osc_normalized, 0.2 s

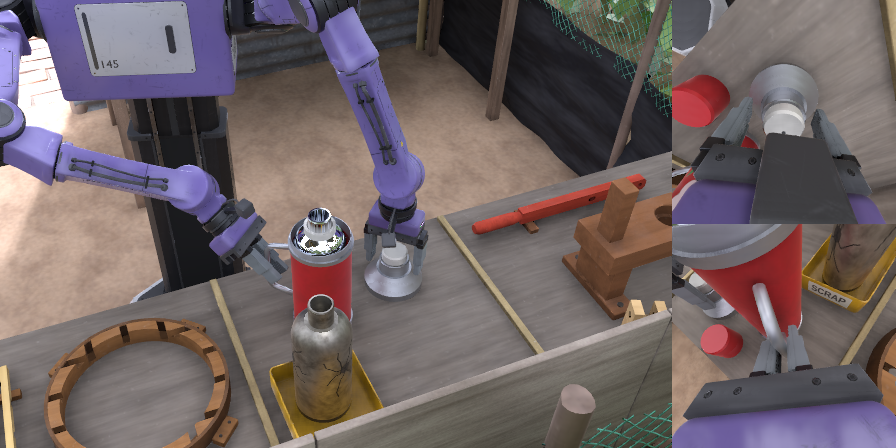R 452 239 109, 34 66 -67, 89 -46 0, 15. L 385 464 59, 0 1 -100, 45 89 0, 86. Camera 1413 300 1110, -73 4 -68, 6 100 -1

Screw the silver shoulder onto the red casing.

[0.000, 0.000, 0.000, 0.000, 0.000, 0.000, 1.00, 0.002, 0.004, -0.005, 0.000, 0.000, 0.000, -0.83]
